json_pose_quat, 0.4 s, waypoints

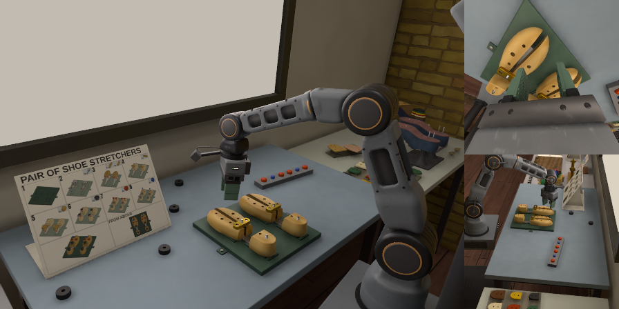R 509 72 103, -1 9 -100, 75 -66 -7, 49. Base. Camera -50 773 600, 57 -72 -40, -77 -64 5
{"arm": {"position": [0.509, 0.072, 0.103], "rotation": [0.042, -0.912, -0.408, -0.014], "gripper": 0.049}, "base": [0.000, 0.000, 0.000]}

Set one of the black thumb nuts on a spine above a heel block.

{"arm": {"position": [0.620, 0.116, 0.099], "rotation": [0.060, -0.771, -0.633, -0.047]}}
